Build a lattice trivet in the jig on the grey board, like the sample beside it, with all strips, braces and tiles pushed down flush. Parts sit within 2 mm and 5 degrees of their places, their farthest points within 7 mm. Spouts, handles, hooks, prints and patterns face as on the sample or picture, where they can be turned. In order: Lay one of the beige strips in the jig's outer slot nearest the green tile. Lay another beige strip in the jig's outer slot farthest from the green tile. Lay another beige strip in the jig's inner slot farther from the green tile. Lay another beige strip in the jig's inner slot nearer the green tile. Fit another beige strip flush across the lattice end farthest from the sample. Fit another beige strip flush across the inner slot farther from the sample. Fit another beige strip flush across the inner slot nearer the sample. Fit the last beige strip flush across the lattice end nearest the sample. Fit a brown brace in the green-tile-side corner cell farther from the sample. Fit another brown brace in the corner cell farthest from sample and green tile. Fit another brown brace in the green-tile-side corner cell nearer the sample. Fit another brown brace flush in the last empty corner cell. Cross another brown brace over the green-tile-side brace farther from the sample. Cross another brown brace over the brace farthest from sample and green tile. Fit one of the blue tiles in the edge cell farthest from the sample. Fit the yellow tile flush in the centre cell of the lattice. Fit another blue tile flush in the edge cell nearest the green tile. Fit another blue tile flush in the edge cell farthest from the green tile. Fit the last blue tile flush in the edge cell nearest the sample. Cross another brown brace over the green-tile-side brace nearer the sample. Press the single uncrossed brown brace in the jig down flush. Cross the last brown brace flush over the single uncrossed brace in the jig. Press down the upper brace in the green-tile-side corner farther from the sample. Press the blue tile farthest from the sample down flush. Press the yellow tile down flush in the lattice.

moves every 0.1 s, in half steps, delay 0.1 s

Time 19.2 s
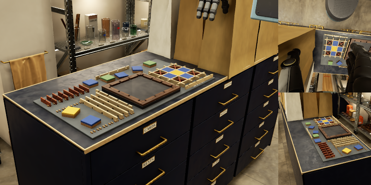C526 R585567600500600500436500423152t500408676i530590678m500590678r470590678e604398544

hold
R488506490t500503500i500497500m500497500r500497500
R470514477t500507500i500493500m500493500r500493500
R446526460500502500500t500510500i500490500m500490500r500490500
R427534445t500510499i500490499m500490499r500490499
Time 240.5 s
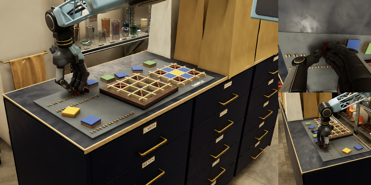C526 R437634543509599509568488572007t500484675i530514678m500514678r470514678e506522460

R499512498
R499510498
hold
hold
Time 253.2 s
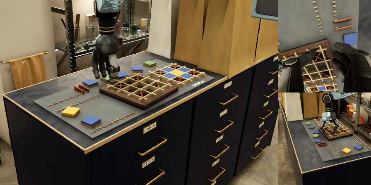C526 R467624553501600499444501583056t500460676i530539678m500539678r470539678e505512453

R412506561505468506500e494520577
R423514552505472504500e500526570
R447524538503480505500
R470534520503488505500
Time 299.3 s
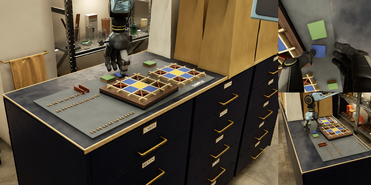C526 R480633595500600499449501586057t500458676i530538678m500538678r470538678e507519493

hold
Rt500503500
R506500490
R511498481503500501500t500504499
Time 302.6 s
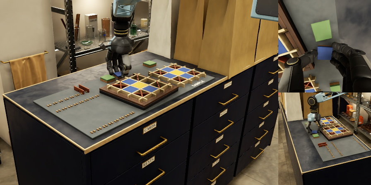C526 R482636592498600503449497586043t500467675i530530678m500533678r470531678e506520486

R504464498
R512446489500498500500e491466473
R526438476500492500500e489462456
R551454450500484500500e489466434
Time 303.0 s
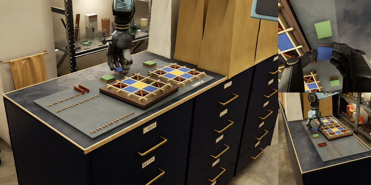C526 R484627589498600503447496585043t500467675i530530677m500533678r470531678e505514481

R576480425499476498500e492478419
R592498411499470498500e496484412
R592500413499470498500e499488415
R586502418499472498500e503498427
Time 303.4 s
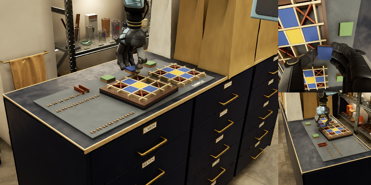C526 R499624575497600503434496575043t500467675i530530677m500533678r470531678e503510469

R575504431499476498500e505502435
R552512449499482498500e505506457
R533520468499488498500i500492498e504512478
R515516486
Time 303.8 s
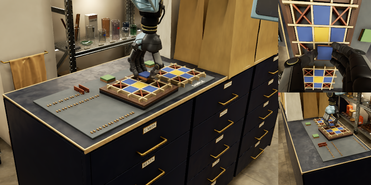C526 R512626562497600503422496563043t500467675i530530677m500533678r470531678e504511454

hold
hold
hold
hold
R503502501498498501500
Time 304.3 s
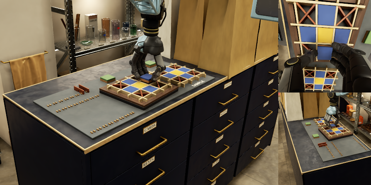C526 R513627561497600502422496563043t500467675i530530677m500533678r470531678e504511454

R503504501
R503508501499498503500
R500508500
R502508499
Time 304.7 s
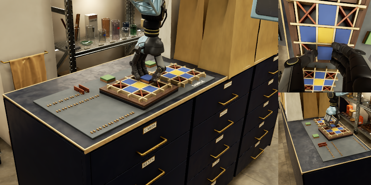C526 R513628561496600501421496561043t500467675i530530677m500533678r470531678e504512455

R500506500
R501508502
R501508502
R500508500
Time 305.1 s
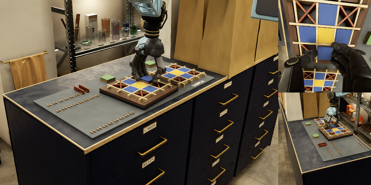C526 R513629561496600502421496561043t500467675i530530677m500533678r470531678e504512455

hold
hold
R500506500t500511497i500496499m500493498r500494499
R501504502t500499500i500499500m500499500r500499500
Ri500501500m500501500r500501500
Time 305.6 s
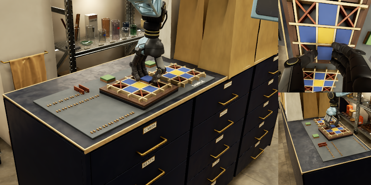C526 R513629561496600502421495561044t500465675i530530677m500533678r470531677e504512455

R500500500
R502488499t500500499i500501500m500501500r500502500e500498500
R503476501t500499500i500501500m500501500e499490498
R511470499498500496500t500496500i500505500m500505500r500505500e498484496
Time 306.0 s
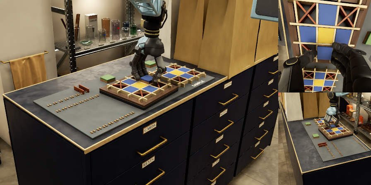C526 R513627561496600502421496561047t500464675i530531678m500534678r470533678e504511455

R518476495497502495500i500507500m500504500r500505500e498484496
R528486493496502493500e499492498
R536496491497500495500
R536502491495500494500
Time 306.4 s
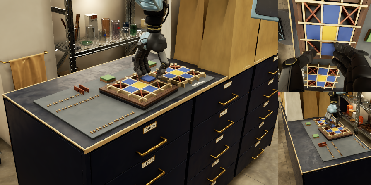C526 R519623560500600500422500562054t500461675i530538678m500538678r470537678e504509454

R528506493495502494500e501512506
R514508497496502493500e501510502
R505512497e502512499
R499512498
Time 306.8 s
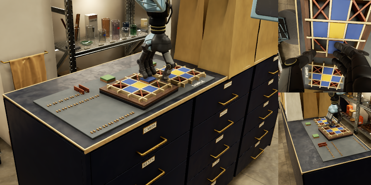C526 R522625559503600497422504563054t500461675i530538678m500538678r470537678e504511455

R500516500
R500518500
R502520499i500500501
R502520499
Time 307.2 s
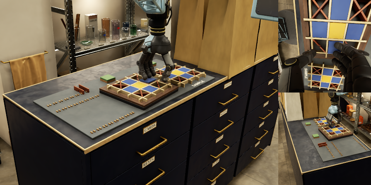C526 R522627559503600498422504563054t500461675i530538677m500538678r470537678e504512455

R502520499
R500520500
R499520498
hold
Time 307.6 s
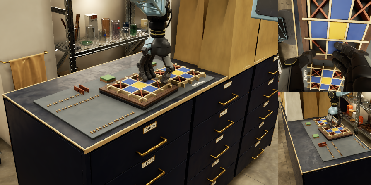C526 R522628559502600498422503563053t500460675i530536677m500536677r470537678e504512456

R501516497i500502502
Rm500503502
Ri500503502
Ri500504502
Rm500504502
R501512497t500501500i500500501m500501501r500499500
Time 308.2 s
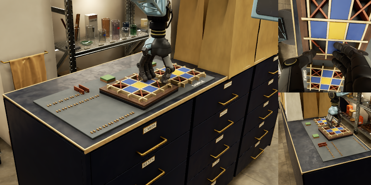C526 R522628559501600498422502563053t500460675i530536678m500536677r470537678e504512456

R496494497498496496500t500504501i500496501m500496501r500496501e501502493
R485476497498490496500t500508501i500492501m500492501r500492501e501496488
R450470494499472498500t500511500i500489500m500489500r500490500e502492477
R415480492501452502500t500512500i500488500m500488500r500489500e503496471
R387492490503438505500t500512500i500488500m500488500r500488500e504502473
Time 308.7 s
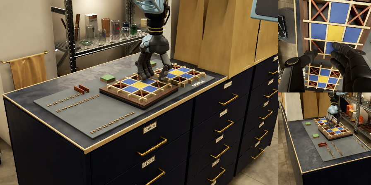C526 R518625558502600498417503556040t500467676i530530679m500530678r470531678e504511454

R377500488503432505500t500512500i500488500m500488500r500488500e505510475
R376500489504430507500t500507500i500494500m500494500r500494500e504512489
R376500489502430508500t500506500i500495500m500495500r500495500e503512496
R376498489500430509500t500503499i500497499m500498499r500498499e500510509
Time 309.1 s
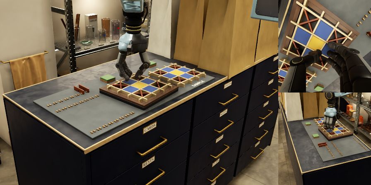C526 R491624556499600500400499506013t500480676i530516679m500516678r470518678e505513449

R376498489498430510500t500508497i500494498m500495498r500495498e498510519
R374500490497430508500t500501500i500499500m500499500r500499500e498510530
R377500491497430508500t500504499i500498500m500498500r500498500e496508540
R386506493497436508500t500507498i500497499m500496499r500497499e497510547
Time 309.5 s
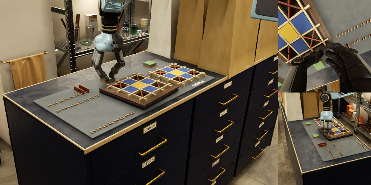C526 R465624554495600497410495458006t500485675i530513678m500513678r470515678e505516455

R404514493497444508500t500499501i500501500m500501500r500501500e498516548
R436524497496462506500r500500501e502522539
R464532500498478505500r500501501e502522530
R487526500499490503500
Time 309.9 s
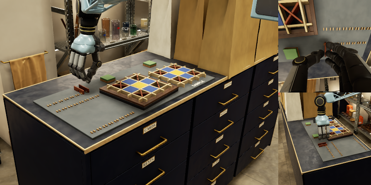C526 R447627553494600493430491430005t500485675i530513678m500513678r470514678e505520463

hold
R501500502499500503500
hold
hold
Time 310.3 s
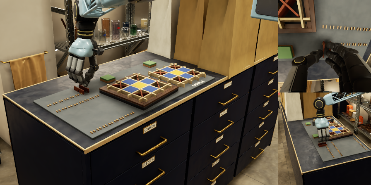C526 R446630553493599492432489428007t500484676i530513678m500514678r470514678e505520464

hold
R500502500
R499508503
R499512503
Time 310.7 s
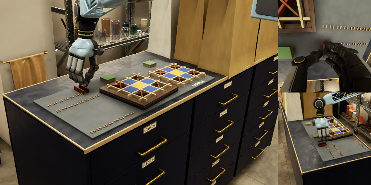C526 R446630553493599492432489428007t500484676i530513678m500514678r470514678e505520464

R499512503
R499512503
R501512502
R503512501
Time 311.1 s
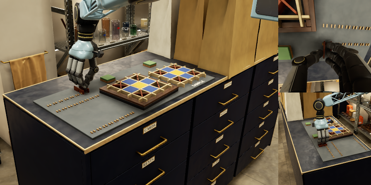C526 R446633554493599492432489428007t500484676i530513678m500514678r470514678e505522466

R503512501
R503512501
R501512502
R501508502
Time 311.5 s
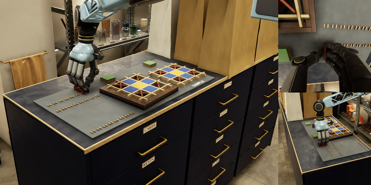C526 R446635554493599492432489428007t500484676i530513678m500514678r470514678e506523467

hold
hold
hold
hold
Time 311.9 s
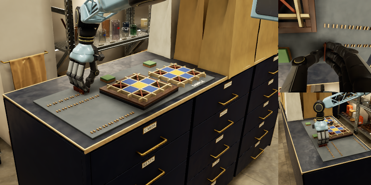C526 R446636554493599492432489428007t500484676i530513678m500514678r470514678e506523467

hold
Re495476507
Re490454516
Re488444524
